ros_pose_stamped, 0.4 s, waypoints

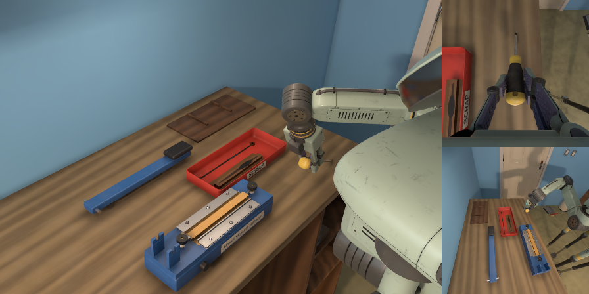R 587 -186 83, 12 -44 -89, -96 -28 1, 32. Base. Camera -89 557 793, 68 -46 -57, -53 -84 4
pose: {position: {x: 0.5875, y: -0.1858, z: 0.0826}, orientation: {x: 0.777, y: -0.583, z: 0.188, w: 0.145}}
gripper: {position: 0.0317}
base: {forward: 0.0000, left: 0.0000, turn_left: 0.000}

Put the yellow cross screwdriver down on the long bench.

pose: {position: {x: 0.5835, y: -0.1725, z: 0.0372}, orientation: {x: 0.780, y: -0.586, z: 0.177, w: 0.133}}
gripper: {position: 0.0270}
base: {forward: 0.0001, left: 0.0000, turn_left: 0.000}
